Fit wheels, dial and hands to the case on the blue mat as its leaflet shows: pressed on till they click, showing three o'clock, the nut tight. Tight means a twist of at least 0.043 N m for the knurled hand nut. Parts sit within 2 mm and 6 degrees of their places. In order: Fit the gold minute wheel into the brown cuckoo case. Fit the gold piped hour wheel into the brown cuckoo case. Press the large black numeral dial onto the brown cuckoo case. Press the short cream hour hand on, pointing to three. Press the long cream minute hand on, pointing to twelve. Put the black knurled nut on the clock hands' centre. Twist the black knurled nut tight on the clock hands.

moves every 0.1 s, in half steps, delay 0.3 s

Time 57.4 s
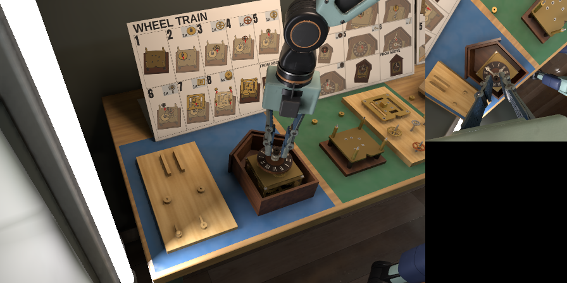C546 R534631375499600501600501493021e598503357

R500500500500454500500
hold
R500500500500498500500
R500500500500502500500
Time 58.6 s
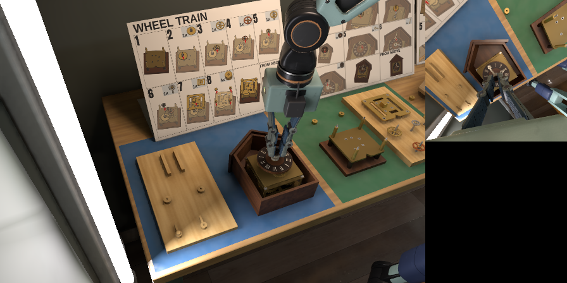C546 R534631375499600501600501493012e599503359

R500502500500612500500
R500502500500614500500
R500502500500614500500
R500502500500612500500
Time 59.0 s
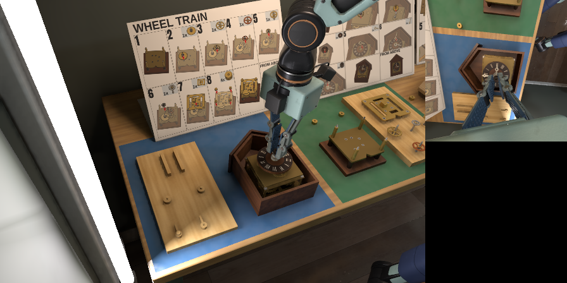C546 R534631375499600501560501420012e595502352

R502502500500614502500
R502502500502614500500
R500502500500614500500
R502500500500612500500
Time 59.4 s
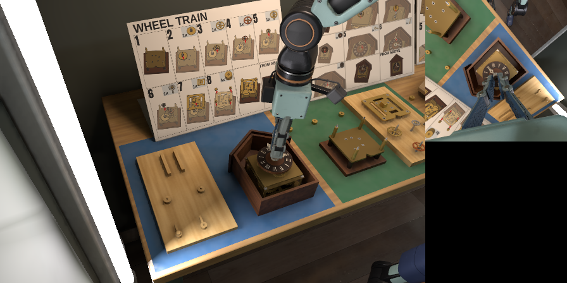C546 R534631375499600500478500403012e592501346

R502500500500614500500
R502500500500612500500
R502500500500612500500
R502500500500614500500
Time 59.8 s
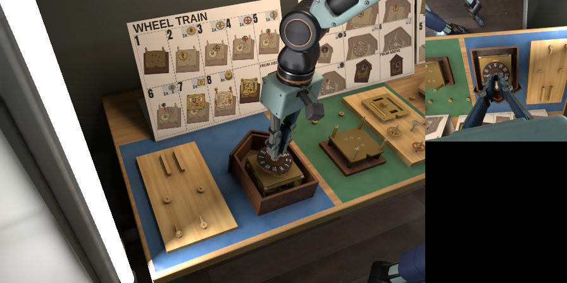C546 R534631375499600501411499454012e588501340

R502500500500614502500
R502500500502614502500
R502500500500614500500
R502500500500612500500
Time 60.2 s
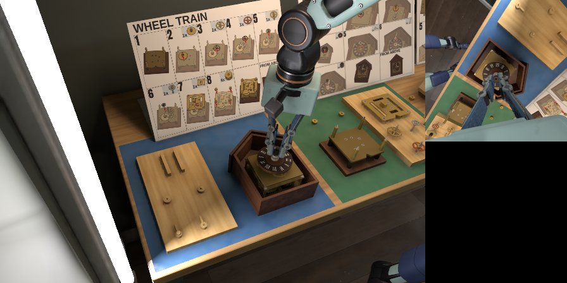C546 R534632375499600500407499538012e585502334

R502500500500596500500
R502500500500578500500
R502500500500546500500
hold
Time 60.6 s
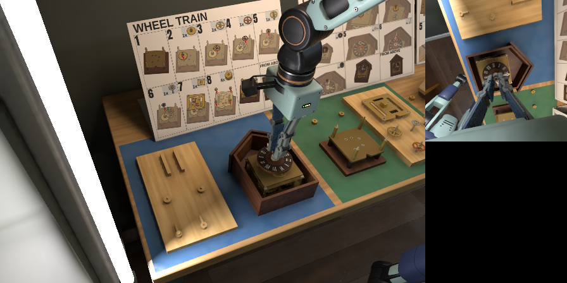C546 R534632375498600501467499594012e582503328

R502500500500502498500
hold
hold
R502500500500498500514
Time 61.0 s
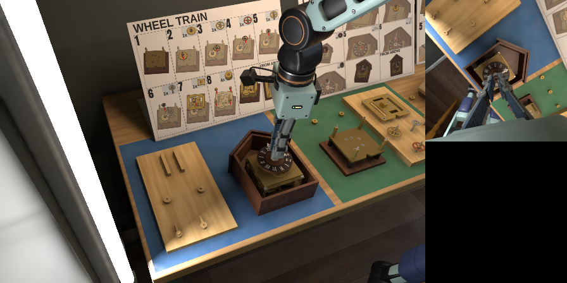C546 R534632375498600501495499600012e580504325

R502500500500500500509
hold
hold
R498500500500498500500
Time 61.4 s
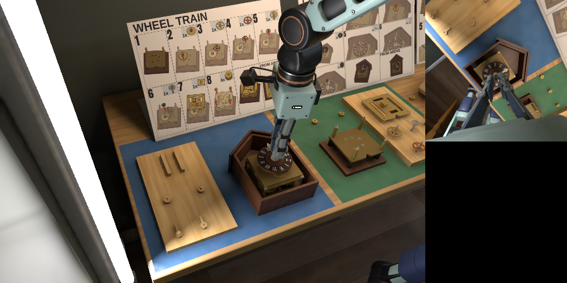C546 R535632375499600501495499600019e579504325

R498500500500486500500
R500500500500472500500
R500500500500454500500
R500500500500440500500
